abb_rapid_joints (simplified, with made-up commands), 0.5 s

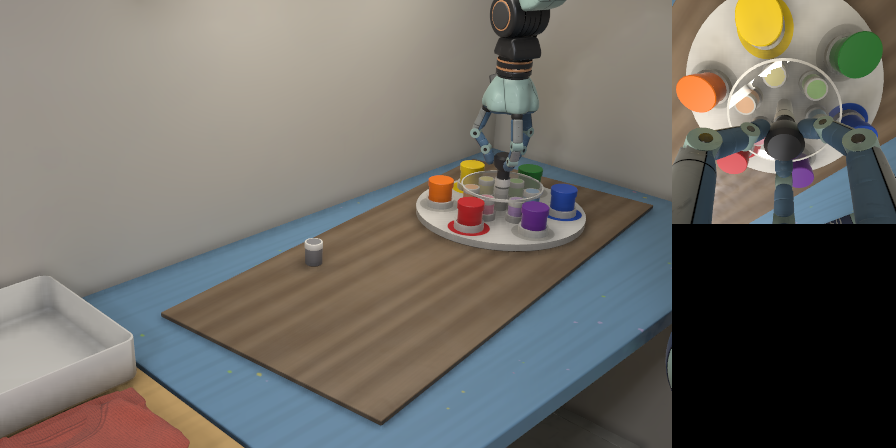R joints 22 24 102 5 45 138, 439 -181 117, 0 0 -100, -96 -29 0, 30, tips 0 -23 146, 20 11 146, -20 11 146. Torso joints 230. Base. Camera -228 1122 628, 57 -71 -41, -78 -63 1
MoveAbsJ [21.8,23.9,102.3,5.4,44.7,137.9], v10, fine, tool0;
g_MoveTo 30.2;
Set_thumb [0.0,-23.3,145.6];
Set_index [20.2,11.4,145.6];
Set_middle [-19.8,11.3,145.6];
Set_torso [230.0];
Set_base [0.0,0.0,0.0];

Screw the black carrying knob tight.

MoveAbsJ [21.8,23.8,102.3,5.4,44.7,170.1], v10, fine, tool0;
g_MoveTo 41.2;
Set_thumb [0.0,-29.2,146.1];
Set_index [25.4,13.8,146.2];
Set_middle [-24.7,14.1,146.0];
